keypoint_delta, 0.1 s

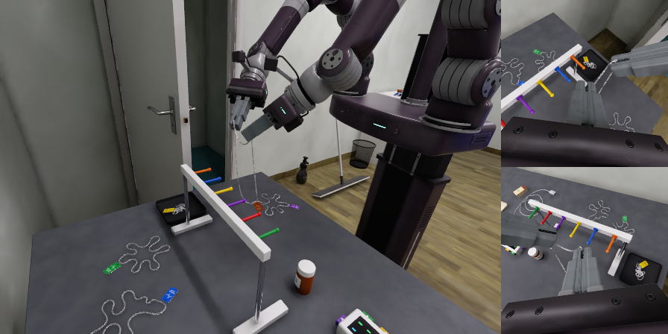R -26 185 613, -26 65 -71, -94 0 34, 3. L 9 187 548, -70 68 24, 32 0 95, 3. Base. Camera 1292, 3 44 90, 100 -6 0

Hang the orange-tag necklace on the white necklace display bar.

R486500521493502503486502509 L482501516505498513500498506 B500500500
